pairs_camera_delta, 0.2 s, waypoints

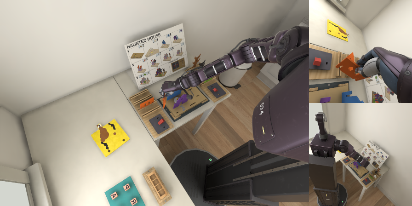R 56 -41 920, -20 41 89, -98 -11 -16, 0, tips 12 33 104, 21 44 106, 5 45 105, -8 35 47, -18 36 43. Base. Camera 921, 3 -51 -86

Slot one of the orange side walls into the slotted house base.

position x=+16 y=-9 z=+0 rotation rx=+0.1 ry=-4.3 rz=-9.9 grip=+1 thumb thumb_x=+6 thumb_y=+36 thumb_z=-23 index index_x=-7 index_y=-21 index_z=-11 middle middle_x=-1 middle_y=-16 middle_z=-11 ring ring_x=+0 ring_y=+0 ring_z=+0 little little_x=+0 little_y=+0 little_z=+0 | base forward=+0 left=+0 turn_left=+0.0
